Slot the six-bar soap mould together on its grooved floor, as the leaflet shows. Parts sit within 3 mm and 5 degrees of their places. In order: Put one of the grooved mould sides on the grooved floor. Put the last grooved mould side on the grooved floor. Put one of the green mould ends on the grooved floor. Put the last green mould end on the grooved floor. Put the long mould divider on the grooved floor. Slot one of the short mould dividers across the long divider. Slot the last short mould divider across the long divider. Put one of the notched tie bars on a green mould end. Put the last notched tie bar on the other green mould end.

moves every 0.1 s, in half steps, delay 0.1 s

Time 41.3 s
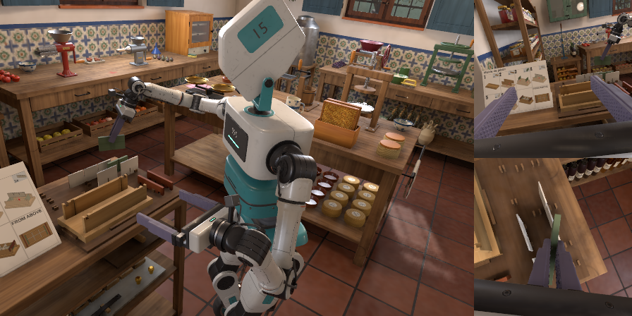C528 R378667580459590483460499592009e466632628 L462627418419509558558502581128e543682415

R530480447500536500500
R533484445500536500500
R535486444498536500500
R535488444498536500500
R535492444500536498500e456514453
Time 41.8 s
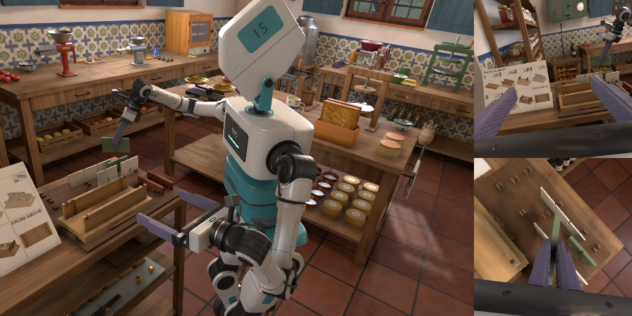C528 R387662565456590497493500600009e458637619 L462627418419509558558502581128e543682415

R537496444500536498500e456498455
R537500444500536500500e457490457
R537502444498536500500e456488451
R535506442498536500500e456478451
R535512442498536500500e458456455
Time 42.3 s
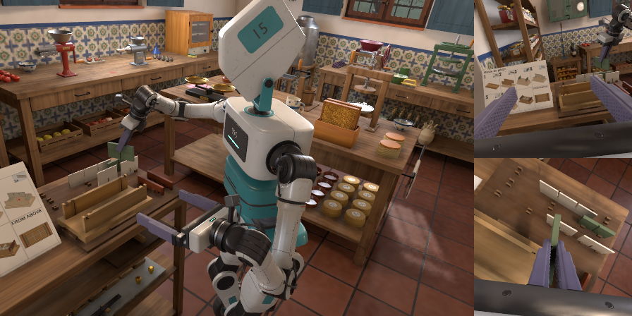C528 R397662549457590512527500596009e446634606 L462627418419509558558502581128e543682415

R537520446498536498500e461448458
R536528450498534498500e466452455
R533540453500530500500e472470454
R528550460500524500500e480488457
R517548477498514500500e490490478
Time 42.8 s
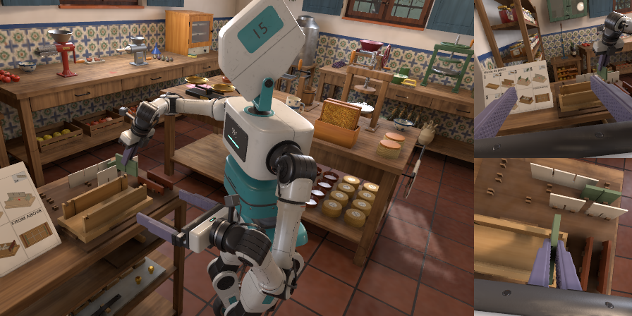C528 R406671536462589525554499584009e437625593 L462627418419509558558502581128e543682415

R506540491e498488500
R502522498
hold
R500500500
hold
hold
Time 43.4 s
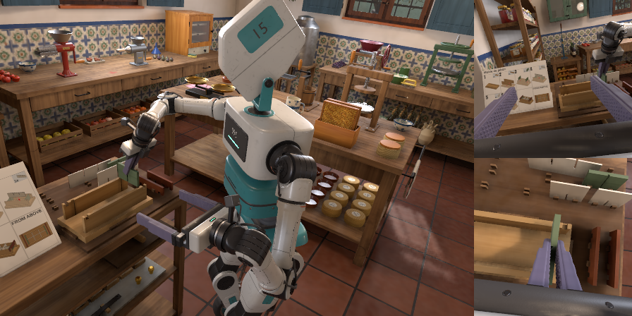C528 R407677535463590524556500583009e437623593 L462627418419509558558502581128e543682415

R500504500
R500508502502500498500e498494498
R500512502e498488500
R500514500500500500500e500490502
R500522498e500490502
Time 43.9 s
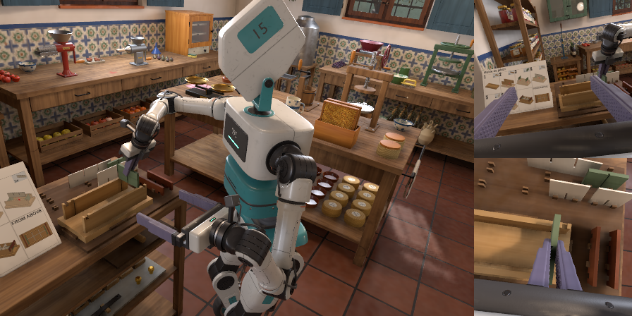C528 R407679535464590525556499583009e436622593 L462627418419509558558502581128e543682415

R500532500e500492502
R500542502
R498550502
R498552502
R498548502
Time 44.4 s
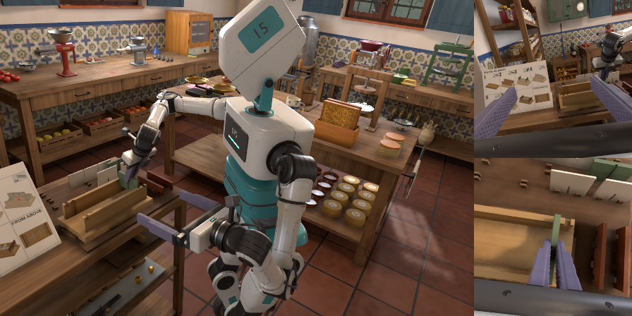C528 R407688535463589525556499583009e436623593 L462627418419509558558502581128e543682415

R498542502e502510502
R500534502
R500522502
hold
hold
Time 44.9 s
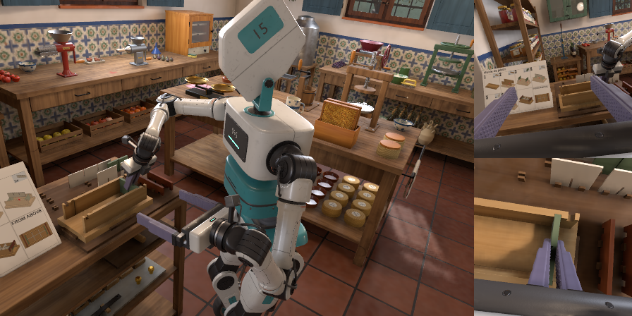C528 R407694535463590525556500583009e437625593 L462627418419509558558502581128e543682415

hold
R500504500500500500510
R500502500
R500500500
hold
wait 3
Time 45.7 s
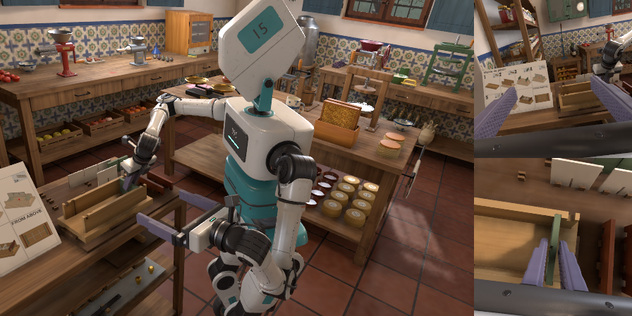C528 R407694535463590525556500583019e437625593 L462627418419509558558502581128e543682415

R500462500500500500509
R500424502500502500500
R495420515500514498500e497458504
R489436528498526498500e499452504
R482458539498534498500e502454513
